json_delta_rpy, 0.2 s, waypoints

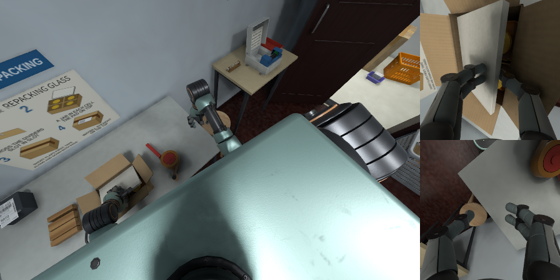R 473 -214 226, 3 1 -100, 35 94 2, 55, tips 0 -37 146, 12 35 146, -12 35 146. L 378 284 152, 48 7 -88, -86 -15 -48, 18, tips 0 20 148, 12 -15 146, -12 -15 147. Base. Camera 104 -34 860, 37 -24 -90, -54 -84 0

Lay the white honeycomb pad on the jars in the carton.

{"right": {"position": {"x": 0.1, "y": 0.5, "z": 0.0}, "grip": 0.44, "thumb": {"thumb_x": 0.0, "thumb_y": -1.0, "thumb_z": -0.6}, "index": {"index_x": 0.0, "index_y": 0.0, "index_z": 0.1}, "middle": {"middle_x": 0.0, "middle_y": 0.1, "middle_z": 0.1}}, "left": {"rotation": {"roll": -0.4, "pitch": 5.1, "yaw": 0.0}, "grip": 0.11, "thumb": {"thumb_x": 0.0, "thumb_y": -2.8, "thumb_z": -1.2}, "index": {"index_x": 0.0, "index_y": 0.6, "index_z": -0.7}, "middle": {"middle_x": 0.0, "middle_y": 0.6, "middle_z": -0.7}}, "base": {"forward": 0.2, "left": -0.4, "turn_left": 0.0}}
